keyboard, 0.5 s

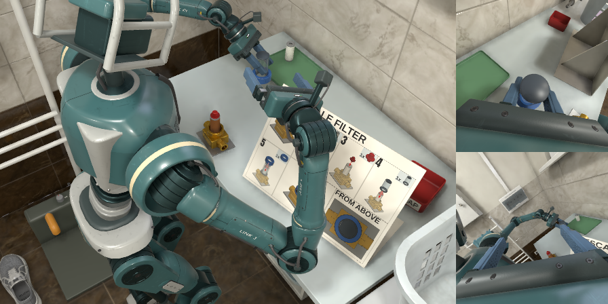R 100 686 794, -30 12 95, 91 33 25, 110. L 118 963 1166, 67 67 -32, -43 0 -90, 40. Base. Camera 1134, 0 76 65, 100 0 0

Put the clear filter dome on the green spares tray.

L> d80 f32 w89 q15 x10
